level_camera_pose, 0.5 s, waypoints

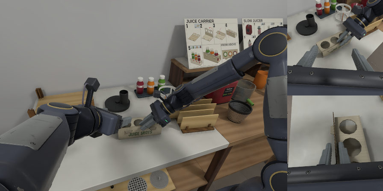R 21 495 498, -72 67 -14, -21 -2 98, 16. L -72 336 378, 35 55 76, 91 0 -42, 80. Base. Camera 569, 3 56 83, 100 -5 0
R505624374428567486479498598016 L482584344535555576591500458080 B500500500

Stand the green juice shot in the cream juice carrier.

R505618375428567486479498598022
